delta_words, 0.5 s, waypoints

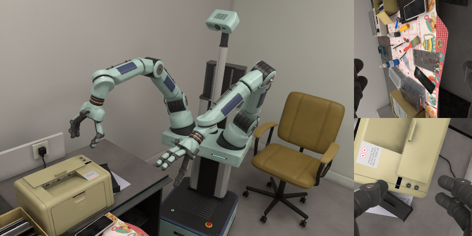R -364 651 1164, -30 95 -10, -88 -23 42, 76, tips 0 -51 177, 15 48 178, -15 48 179. L 30 703 1008, -53 59 -60, 39 80 45, 152, tips 0 89 177, 15 -88 178, -15 -88 178. Camera 947, 3 41 91, 100 -8 0

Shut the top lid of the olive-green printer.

R right 34 up 35 away 37 tipaway 0 open 41t500479500i500522500m500522500 L right 0t500503500i500498500m500498500
